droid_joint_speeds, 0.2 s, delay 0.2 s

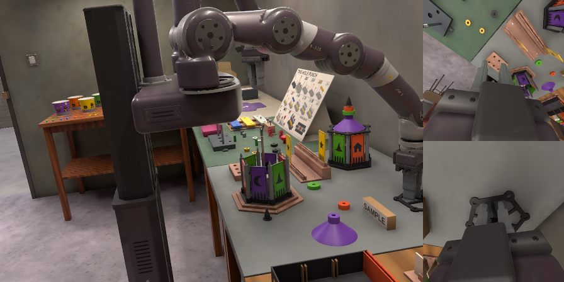R joints -6 93 8 34 0 45 -116, 581 -130 13, 0 0 -100, 85 53 0, 20. L joints 32 2 30 122 0 26 -1, 292 331 298, 0 0 -100, 52 -85 0, 26. Torso joints 854. Base. Camera -24 -976 475, 9 96 -27, 99 -13 -11

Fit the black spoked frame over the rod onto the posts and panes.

[0.00, -0.15, 0.07, 0.11, 0.00, -0.03, 0.00, 1.00, 0.00, 0.00, 0.00, 0.00, 0.00, 0.00, 0.00, 0.72, 0.001, 0.000, 0.000, 0.00]
